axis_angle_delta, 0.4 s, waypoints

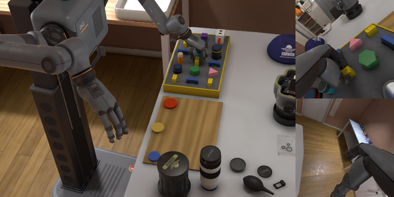R 420 -477 600, -1 0 -100, 87 -50 -1, 96, tips 17 -13 122, 29 106 123, 6 107 125, -18 107 121. L 405 477 76, 2 -1 -100, -100 -9 -2, 16, tips 16 -29 123, 25 -62 125, 6 -61 125, -14 -42 56. Base. Camera 894 -1243 1517, -30 66 -69, 93 35 -7

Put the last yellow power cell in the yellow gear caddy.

right position: 0.0 0.0 0.0
left position: 0.0 0.0 -0.5; gripper: 2.4; thumb: 0.0 0.5 0.0; index: 0.1 -0.6 0.0; middle: 0.0 -0.6 0.0; ring: 0.0 0.0 0.1
base: 0.0 0.0 0.0
